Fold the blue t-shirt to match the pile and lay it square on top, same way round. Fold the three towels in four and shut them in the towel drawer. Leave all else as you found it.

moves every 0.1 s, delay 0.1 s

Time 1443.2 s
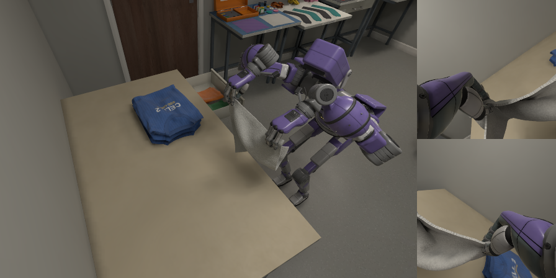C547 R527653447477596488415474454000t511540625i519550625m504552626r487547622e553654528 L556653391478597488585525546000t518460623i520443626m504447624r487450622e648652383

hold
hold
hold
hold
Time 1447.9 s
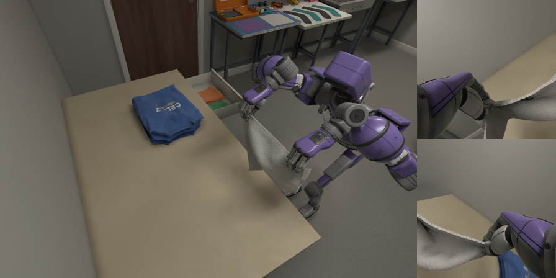C547 R539653423477596488415474455000t511540625i519550625m504552626r487547622e565654504 L569653367477597489585526547000t518460623i520443626m504447624r487450622e661652359

R496497503500504501500 L497508507504496506500
R495495504500505502500 L495511508505495508500
R494495505500506502500 L494513509506493509500
R494494504500507502500 L494512510507493510500
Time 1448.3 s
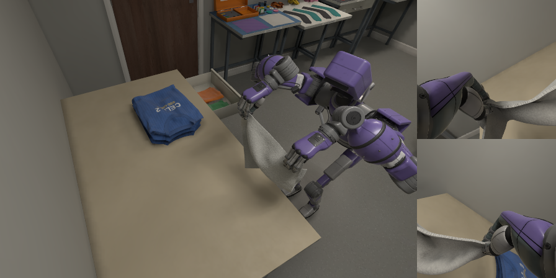C547 R538652425474596489413472460000t511540625i519550625m504552626r487547622e566653504 L568657370470595492579530553000t518460623i520443626m504446624r487450622e662655357

R494494504500507502500 L493513512507493510500
R495494504500507503500 L494513511507493510500
R495494504500507503500 L494513512507493510500
R495493503500507502500 L494513512507493510500
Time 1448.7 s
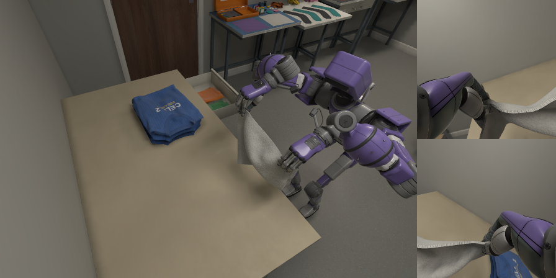C547 R535650427470595492410469468000t511540625i519550625m504552626r487547622e567651503 L565662375457590497569535564000t517460623i520443626m504446624r487450622e661660356

R495493502500507502500 L493512512507494510500t500483493
R495493501500506502500 L493512513507493509500e495507500
R496493501500506503500 L493512513507493509500
R496492500500507503500 L493512514506493510500
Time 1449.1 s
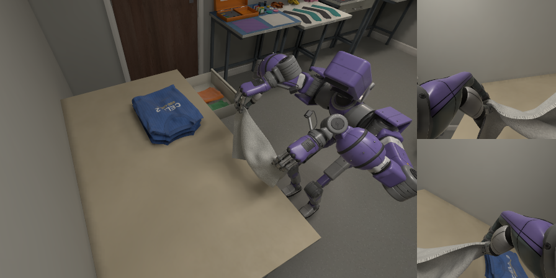C547 R533647428467594494409466477000t511540625i519550625m504552626r487547622e568649501 L561667380445583502557536574000t517460623i520443626m504446624r487450622e660664356

R496492500500507502500 L493513513506493510500
R496492500500507502500 L493513513507493510500
R497491500499507502500 L492513515507493510500
R497490500499507503500 L492512515507493510500
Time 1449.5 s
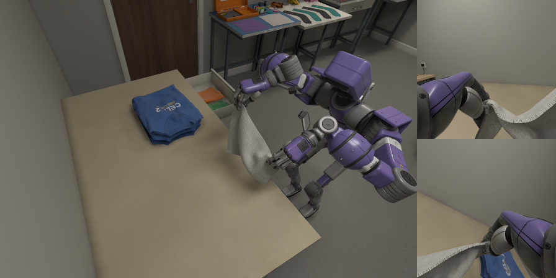C547 R531644428464593498408464486000t511540625i519549625m504552626r487547622e570646497 L558671385433575503544536582000t517460623i520443626m504446624r487450622e655668357

R496489499500507503500 L491512515507493510500
R496490499500507502500 L491513515507493510500e483509508
R496490499500507502500 L492513515506493510500
R497490499500507503500 L492511516506493510500
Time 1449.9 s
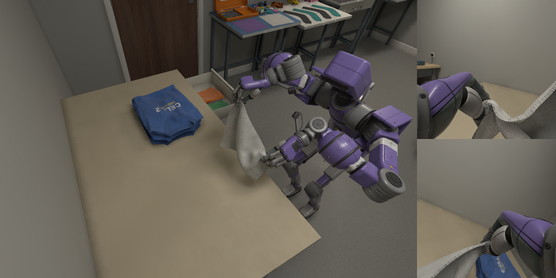C547 R529639428460592501408461495000t511540625i519549625m504552626r487547622e572643494 L554676391423564503531533589000t517460623i520443626m504446624r487450622e649673360

R497490499500507503500 L492511517507493510500
R497490498500507502500 L491510517507493510500
R497489498500507502500 L491510517507493510500
R497490498500506502500 L491509517507492510500
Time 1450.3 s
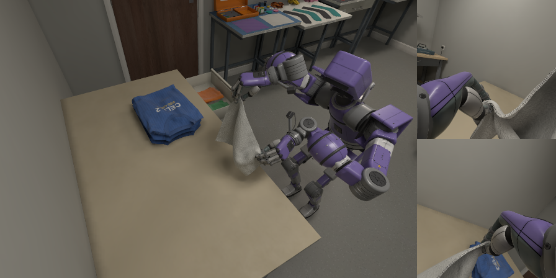C547 R528635428458591505410458505000t511540625i519549625m504552626r487547622e575640489 L551680398415553500517528595000t516459623i520443626m504445624r487450622e641678364

R497491498500506503500 L491507518506493510500e478510518
R497491498499507503500 L491507519506493509500e478509520
R498491496499507503500 L491506518507493509500e479510521
R499490495500507503500 L491506519507493510500e479517525
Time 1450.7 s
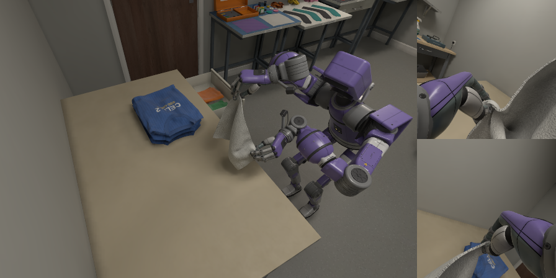C547 R527632427456589508411455512000t511540625i519549625m504553626r487547622e579638484 L547683404409542496506521598000t516459623i520443626m504445624r487450622e632683372

R499492495500507502500 L490506520507493510500e480524527
R499492494500507502500 L490505520507493510500e481526530
R499492494500507503500e519492482 L490506520507493510500e483526531
R500493494500506503500e519492483 L491504517505494509500e487520528
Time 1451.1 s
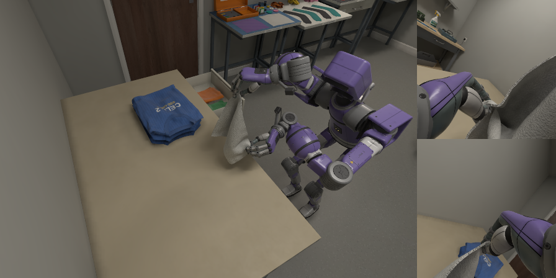C547 R526628425454588513415453522000t510540625i519549625m504553626r487547622e585635476 L543685413405529489492509599000t516459623i520443626m504445624r487450622e624692382

R500494496500505502500e517495485 L493503514504495508500e490515524
R500495496500503501500 L494502511503496506500e493511519
R500496497500502501500 L496501508503497504500e495509515
hold
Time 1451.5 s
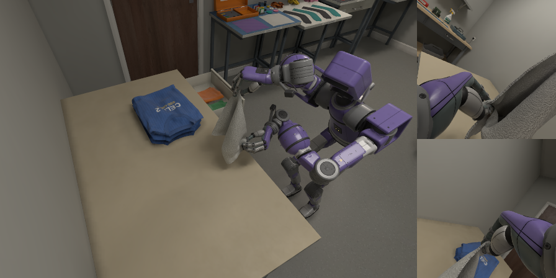C547 R526625423453587517418450528000t510540625i519549625m504553626r487547622e592633470 L539686419403519484484502599000t516459623i520443626m504445624r487450622e619698393

L500500501
hold
hold
hold
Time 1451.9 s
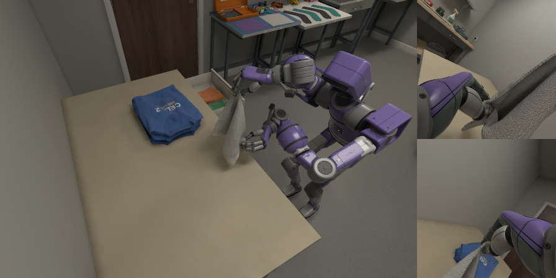C547 R526625423453586517418450529000t510540625i519549625m504553626r487547622e593633468 L539686420403517482482500598000t516459623i520443626m504445624r487450622e619700395

hold
hold
hold
hold
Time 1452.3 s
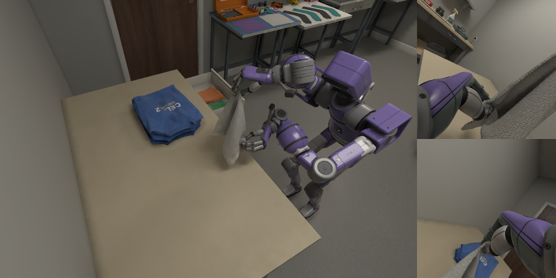C547 R526625423453586517418450529000t510540625i519549625m504553626r487547622e593633469 L539686420403518483482500598000t516459623i520443626m504445624r487450622e619700394

hold
hold
Lt502485494m500505498
Lt501486495i500513495
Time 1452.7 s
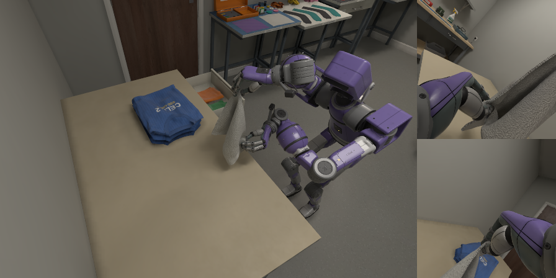C547 R526625423453586517418450529000t510540625i519549625m504553626r487547622e593633469 L539686420403518483482500598000t516459623i520443626m504445624r487450622e619700394

Lt501488496i500511496m500504499
Lt500494498i500507497m501502499r500497500
Lt499504501i499498499m500496500r500492500
Lt499507501i499496499m500495500
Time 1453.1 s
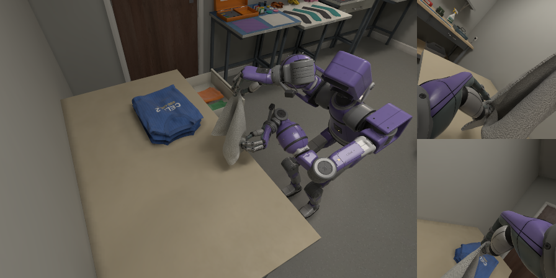C547 R526625423453586517418450529000t510540625i519549625m504553626r487547622e593633469 L539686420403518483482500598001t516460623i522443626m504444625r487449622e619700394

Lt499508501i500496500m500495500r500492500
Lt500505501
Lt500505500i500496500m500496500r500494500
Li500497500
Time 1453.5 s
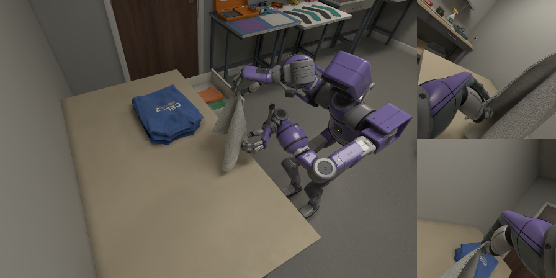C547 R526625423453586517418450529000t510540625i519549625m504553626r487547622e593633469 L539686420403518483482500598013t515467624i521439625m504439625r487439622e619700394

Lt500502500
hold
Lt500503500i500496500m500497500r500497500
hold
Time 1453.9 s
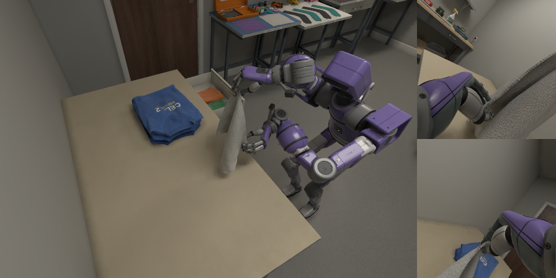C547 R526625423453586517418450529000t510540625i519549625m504553626r487547622e593633469 L539686420403518483482500598019t515471624i521437625m504436625r487435622e619700394

hold
hold
Lt501504500i500497500m500497500r500496500
hold
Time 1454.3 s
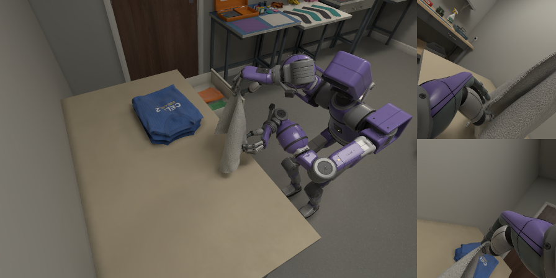C547 R526625423453586517418450529000t510540625i519549625m504553626r487547622e593633469 L539686420403518483482500598025t514473624i521433625m504433625r487433622e619700394

Lm500497500
Lt500501500
Lt500503500i500496500m500496500r500497500
L501500500e500505502
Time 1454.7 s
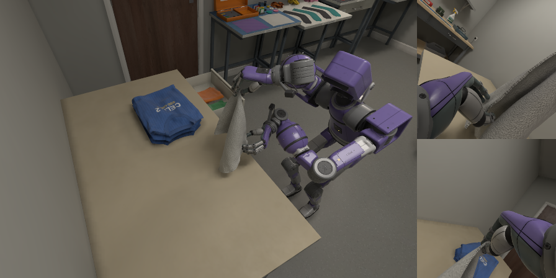C547 R526625423453586517418450529000t510540625i519549625m504553626r487547622e593633469 L539686420403518483482500598032t515477624i521430625m504430625r487429622e619700394

L504500501t500505500i500495500m500495500r500495500e501508503
R501500500 L509499502m500497500e502510502
L511497502t500504500i500497500m500497500r500497500e503510503
L511498502e504515505
